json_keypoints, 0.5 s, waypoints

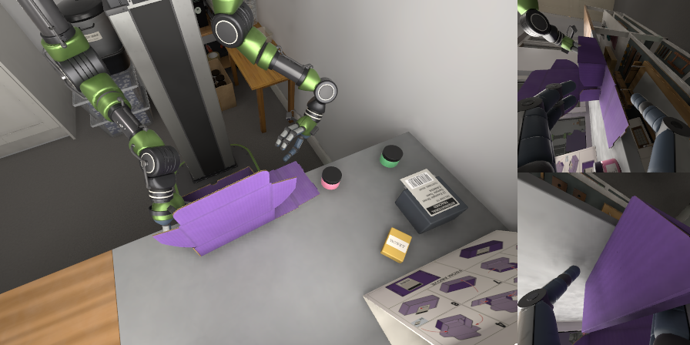R 475 -125 23, 33 24 -91, -52 85 4, 68, tips 0 -43 145, 12 42 146, -12 42 146. L 342 235 42, 39 -89 -24, -9 22 -97, 79, tips 0 49 145, 12 -47 146, -12 -47 146. Base. Camera 847 -5 753, -54 15 -83, 38 92 -8
{"right": {"points": [435.3, -154.5, 132.1, 497.6, -162.7, 20.8, 451.4, -87.8, 24.3], "thumb": [0.0, -43.2, 145.2], "index": [11.5, 42.3, 146.2], "middle": [-11.5, 41.6, 146.4]}, "left": {"points": [295.8, 342.3, 70.7, 337.6, 246.3, -5.8, 346.5, 224.5, 89.8], "thumb": [0.0, 48.5, 145.4], "index": [11.5, -47.0, 146.4], "middle": [-11.5, -47.2, 146.5]}, "base": [0.0, 0.0, 0.000]}

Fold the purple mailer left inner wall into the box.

{"right": {"points": [432.8, -151.9, 124.4, 496.0, -162.7, 13.5, 449.3, -86.3, 15.6], "thumb": [0.0, -43.5, 145.2], "index": [11.5, 43.1, 148.6], "middle": [-11.5, 42.0, 146.4]}, "left": {"points": [363.6, 335.7, 70.9, 404.6, 241.2, -12.5, 414.9, 216.2, 96.5], "thumb": [0.0, 56.1, 145.4], "index": [11.5, -54.4, 146.5], "middle": [-11.5, -54.7, 146.6]}, "base": [0.2, 0.7, 0.000]}
